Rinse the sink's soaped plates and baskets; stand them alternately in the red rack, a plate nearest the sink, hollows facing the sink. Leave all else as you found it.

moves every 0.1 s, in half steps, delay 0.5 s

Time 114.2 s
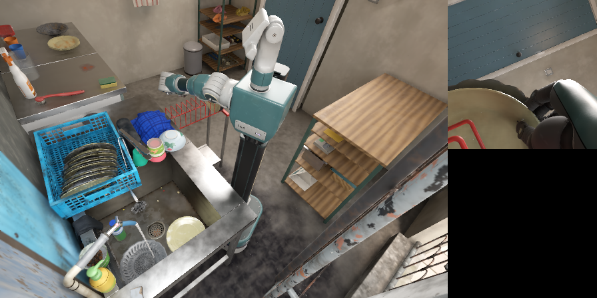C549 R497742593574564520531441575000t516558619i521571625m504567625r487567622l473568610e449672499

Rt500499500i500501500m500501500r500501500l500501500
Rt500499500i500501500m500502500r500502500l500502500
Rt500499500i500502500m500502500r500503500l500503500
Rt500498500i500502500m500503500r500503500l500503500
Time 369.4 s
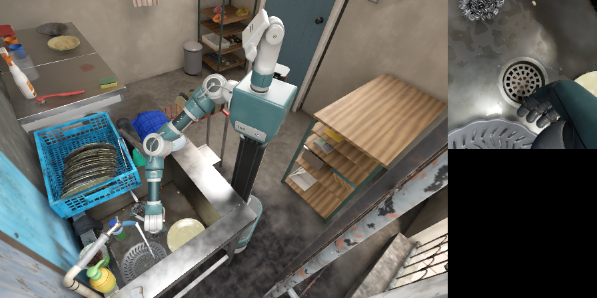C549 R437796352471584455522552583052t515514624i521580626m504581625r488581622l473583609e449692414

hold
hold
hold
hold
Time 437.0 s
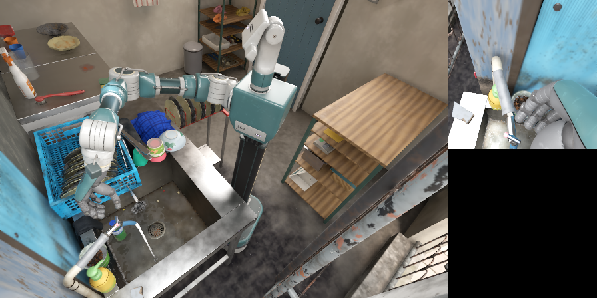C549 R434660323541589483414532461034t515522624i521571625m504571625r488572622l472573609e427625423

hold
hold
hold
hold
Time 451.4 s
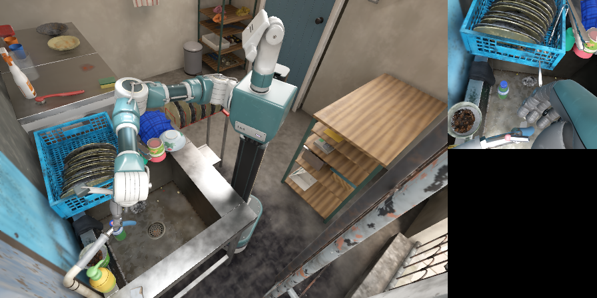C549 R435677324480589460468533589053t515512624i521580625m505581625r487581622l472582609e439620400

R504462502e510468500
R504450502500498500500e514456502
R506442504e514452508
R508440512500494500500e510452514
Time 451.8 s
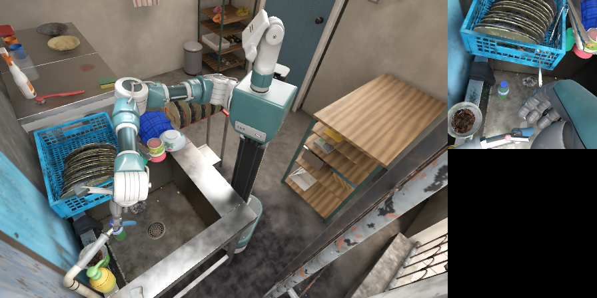C549 R435676324480589460468533589052t515513625i521580625m505581625r487581622l472583609e439620400

R515442530500488500500e499458530
R521442547500480500500e491452550
R526444559500474500500e488452562
R528448559502474500500e488462562
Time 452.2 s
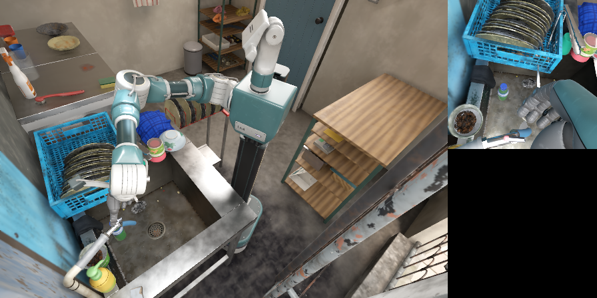C549 R435668324481589460467533588052t515513625i521580625m505581625r487581622l472583609e440614400

R523464545502480500500
R517476528502486500500
R508490512
R504496504500498500500
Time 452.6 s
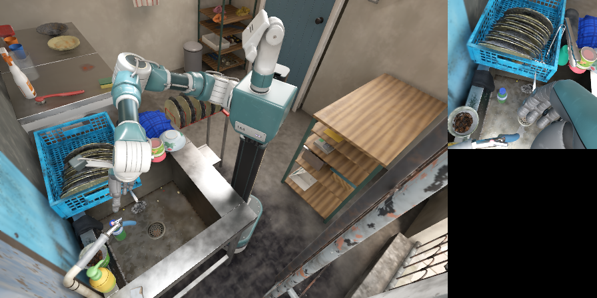C549 R438656331485589457458533584052t515513625i521580625m505581625r487581622l472583609e441604407

hold
hold
hold
hold
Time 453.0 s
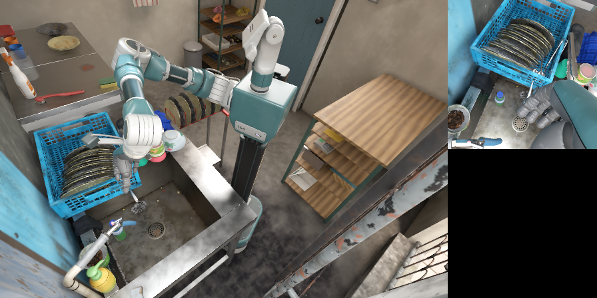C549 R442649339491590456447533578052t515513625i521580625m505581625r487581622l472583609e439598417

hold
hold
hold
hold
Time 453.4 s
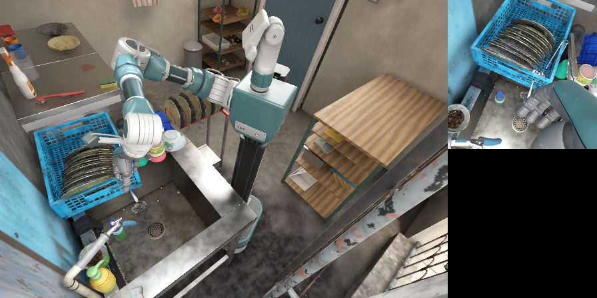C549 R442649339491589456447533578052t515513625i521580625m505581625r487581622l472583609e438598418

hold
hold
hold
hold
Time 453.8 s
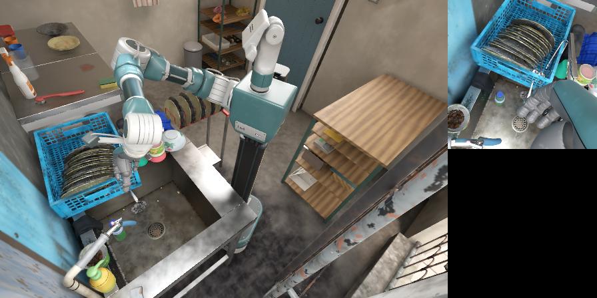C549 R442649339491589456447533578052t515513625i521580625m505581625r487581622l472583609e438598418

hold
hold
hold
hold
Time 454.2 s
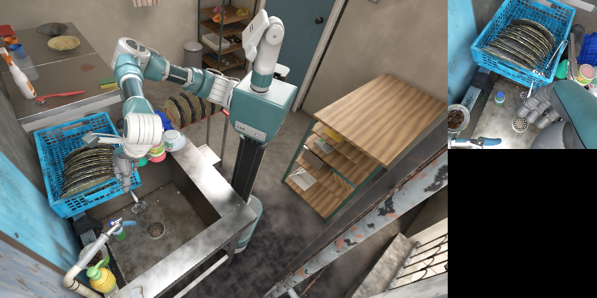C549 R442649339491589456447533578052t515513625i521580625m505581625r487581622l472583609e438598418

hold
hold
hold
hold
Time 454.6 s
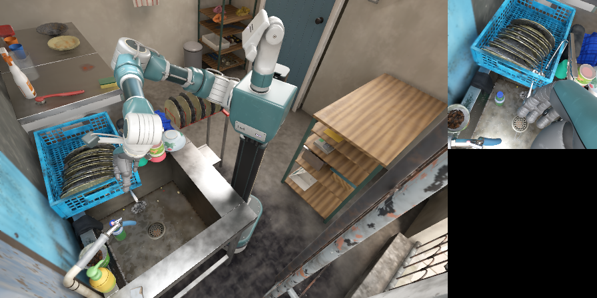C549 R442649339491589456447533578052t515513625i521580625m505581625r487581622l472583609e438598418

done
